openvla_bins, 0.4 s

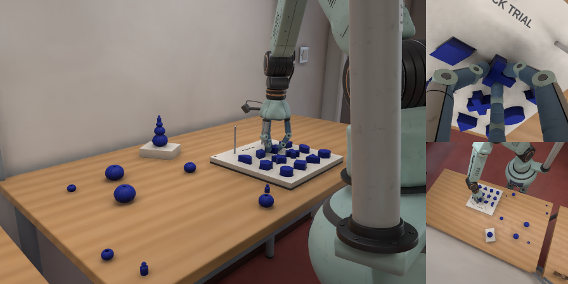R 186 13 1096, -1 96 28, 69 -20 70, 19, tips 0 -19 147, 14 9 147, -14 8 147. Base. Camera 365, 0 -96 -29

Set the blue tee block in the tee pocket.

128 119 125 128 128 128 92 128 117 128 139 134 128 118 134 129 128 128 128
